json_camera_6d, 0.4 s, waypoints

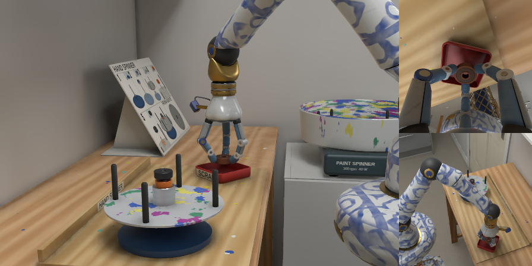R 59 56 1177, 2 98 20, 94 -8 34, 37, tips 0 -27 145, 23 13 145, -22 13 145. Camera 351, -2 -98 -20
{"arm": {"position": [0.059, 0.056, 1.177], "rotation": [-0.346, -0.178, 0.921, 0.938, -0.082, 0.336], "gripper": 0.037, "thumb": [0.000, -0.027, 0.145], "index": [0.023, 0.013, 0.145], "middle": [-0.022, 0.013, 0.145]}}

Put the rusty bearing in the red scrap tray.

{"arm": {"position": [0.059, 0.086, 1.185], "rotation": [-0.373, -0.176, 0.911, 0.928, -0.087, 0.363], "gripper": 0.022, "thumb": [0.000, -0.008, 0.137], "index": [0.002, 0.001, 0.134], "middle": [-0.001, 0.000, 0.134]}}
